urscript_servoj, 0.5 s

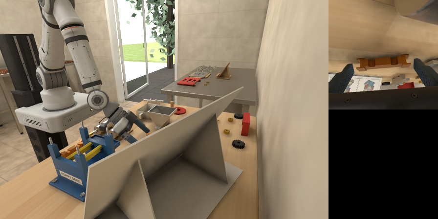R joints 16 36 123 121 30 26, 618 -63 875, 65 26 -72, -36 93 1, 110. Torso joints 498. Base. Camera 935 -554 1245, -39 83 -39, 91 41 -2
servoj([0.2836, 0.6285, 2.1539, 2.1173, 0.5242, 0.4592])
rq_move(0)
set_torso([0.498])
set_base([0.000, 0.000, 0.0000])

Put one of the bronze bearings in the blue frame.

servoj([0.2754, 0.6587, 2.1395, 2.1569, 0.5309, 0.4236])
